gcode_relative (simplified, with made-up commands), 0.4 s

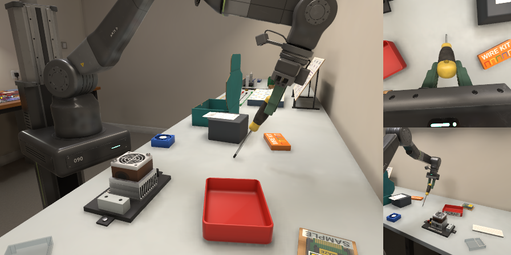R 628 214 955, -31 -6 -95, -19 98 0, 32. Camera 853 -383 1089, -60 75 -29, 78 62 -1

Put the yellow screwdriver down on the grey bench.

G91 G1 X28.0 Y5.9 Z-20.7 A-1.0 B3.8 C0.0 S29.1
